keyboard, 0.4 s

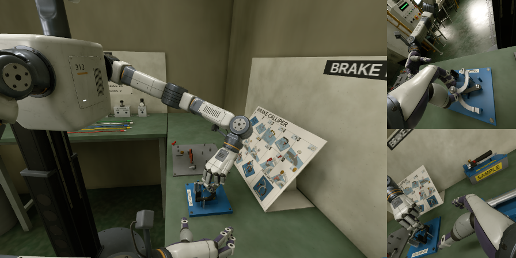R 41 390 308, 25 36 90, 96 0 -27, 96, tips 15 -12 123, 21 106 124, 4 106 125, -13 107 122, -28 104 102. L 80 407 489, 0 100 0, 75 0 66, 18, tips 18 -31 124, 24 -64 125, 6 -63 125, -10 -42 56, -22 -42 51. Base. Camera 474, 1 37 93, 100 -2 0

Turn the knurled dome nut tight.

L> f1 q16 middle 0 -1 0
